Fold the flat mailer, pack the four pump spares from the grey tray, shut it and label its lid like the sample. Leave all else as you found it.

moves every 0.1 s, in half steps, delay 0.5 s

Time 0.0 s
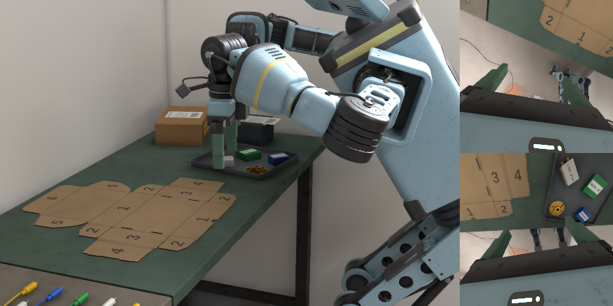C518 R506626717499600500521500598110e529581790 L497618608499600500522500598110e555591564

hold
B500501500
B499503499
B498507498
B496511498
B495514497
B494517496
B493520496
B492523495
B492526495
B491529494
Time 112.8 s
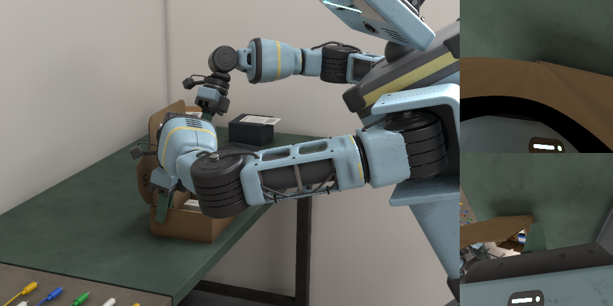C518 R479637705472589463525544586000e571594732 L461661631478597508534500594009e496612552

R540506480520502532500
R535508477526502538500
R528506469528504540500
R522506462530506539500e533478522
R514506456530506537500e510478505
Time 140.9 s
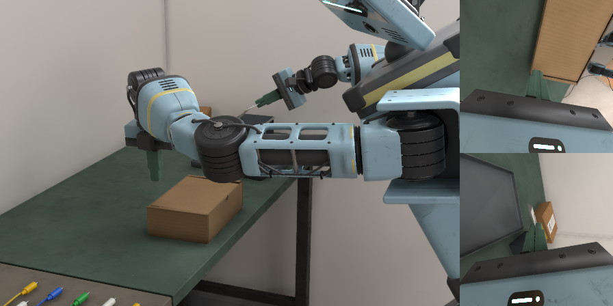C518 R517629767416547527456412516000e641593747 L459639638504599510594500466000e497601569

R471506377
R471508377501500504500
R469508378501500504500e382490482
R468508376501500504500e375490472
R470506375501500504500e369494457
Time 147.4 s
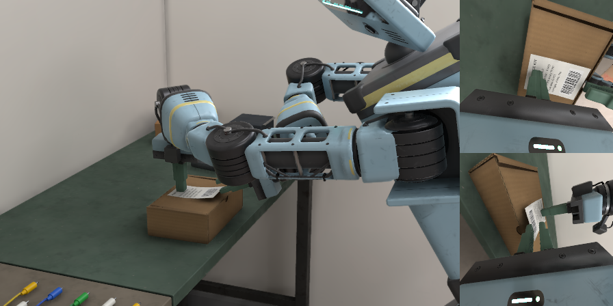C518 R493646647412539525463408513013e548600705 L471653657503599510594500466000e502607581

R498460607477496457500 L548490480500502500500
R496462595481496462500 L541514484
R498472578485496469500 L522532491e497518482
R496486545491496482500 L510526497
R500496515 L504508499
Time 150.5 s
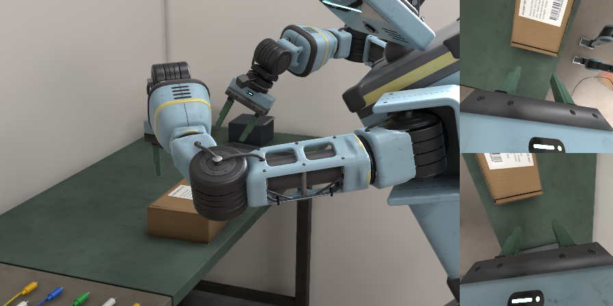C518 R498628692450587500417453530060e586580740 L471629613500598522594508466060e496605534

hold
L502498499
hold
hold
hold
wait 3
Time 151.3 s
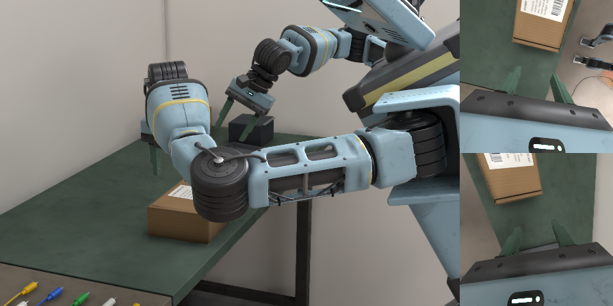C518 R498628692450587500417453530060e586580740 L470628611499597522594508466060e496605532

hold
hold
hold
hold
hold
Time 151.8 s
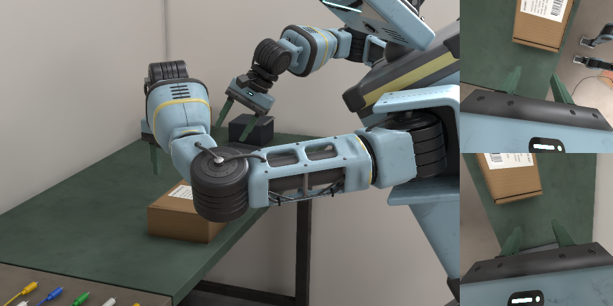C518 R498628692450587500417453530060e586580740 L470628611499597522594508466060e496605532

hold
hold
hold
hold
hold
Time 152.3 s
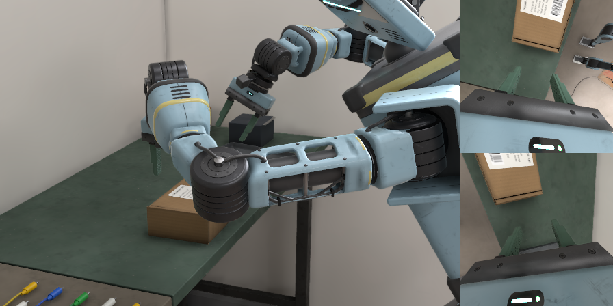C518 R498628692450587500417453530060e586580740 L470628611499597522594508466060e496605532

done
